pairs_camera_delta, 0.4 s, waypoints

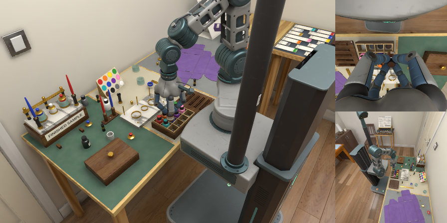R 9 -8 1031, 3 74 67, -99 10 -7, 15, tips 0 -16 157, 17 0 157, 0 17 157, -17 0 157. Base. Camera 1595, -3 -74 -67

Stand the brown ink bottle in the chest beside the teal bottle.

position x=+12 y=+13 z=+23 rotation rx=-0.2 ry=+0.0 rz=+0.2 grip=-14 thumb thumb_x=+0 thumb_y=+12 thumb_z=-5 index index_x=-17 index_y=+0 index_z=-9 middle middle_x=+0 middle_y=-19 middle_z=-11 ring ring_x=+18 ring_y=+0 ring_z=-10 | base forward=+0 left=+0 turn_left=+0.0
